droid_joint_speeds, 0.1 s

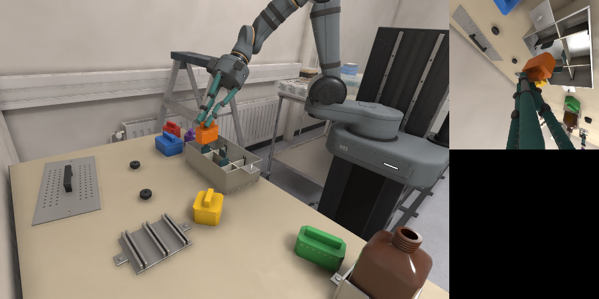R joints 60 -6 8 130 54 50 -40, 487 -303 168, 68 14 -72, -71 -13 -69, 17. Torso joints 656. Base. Camera 876 233 409, -60 -66 -45, -76 64 7

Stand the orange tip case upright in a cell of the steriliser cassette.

[-0.10, 0.20, 0.07, 0.13, 0.58, -0.37, -0.09, 0.89, 0.000, 0.000, 0.000, 0.00]
